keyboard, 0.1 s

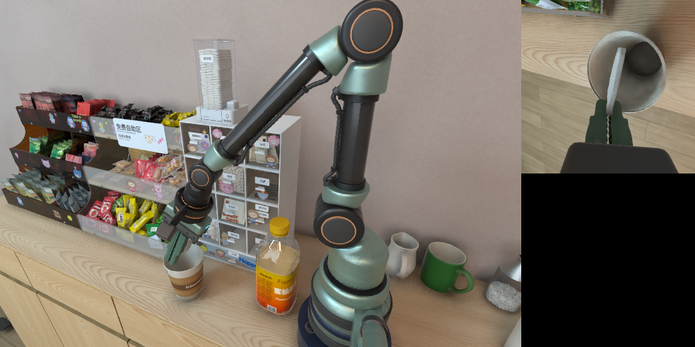R -188 400 426, -41 91 10, 83 42 -36, 2. Camera 1389, 0 43 90, 100 0 0

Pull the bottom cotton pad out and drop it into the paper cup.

> z3
